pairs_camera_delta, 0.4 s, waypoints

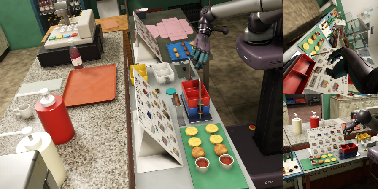R 252 -134 1200, -32 82 47, 0 50 -87, 23, tips 15 28 124, 24 66 125, 6 65 125, -10 40 65, -22 40 58. Base. Camera 872, -13 -82 -56

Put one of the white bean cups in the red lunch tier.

position x=+12 y=+37 z=-93 rotation rx=+0.4 ry=+14.2 rz=+3.2 grip=+13 thumb thumb_x=+0 thumb_y=-7 thumb_z=+0 index index_x=+0 index_y=+6 index_z=+0 middle middle_x=+0 middle_y=+7 middle_z=+0 ring ring_x=+0 ring_y=+1 ring_z=+0 little little_x=+0 little_y=-1 little_z=+1 | base forward=+0 left=+0 turn_left=+0.0
